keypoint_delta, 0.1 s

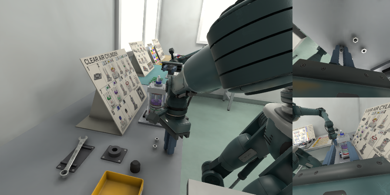R 127 177 856, -32 1 -95, -95 0 32, 34. L 99 348 449, -1 100 -1, -40 0 92, 12. Base. Camera 1143, 3 37 93, 100 -7 0

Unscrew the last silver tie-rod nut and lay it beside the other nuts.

R500500500 L500501500495500513507500486 B500500500
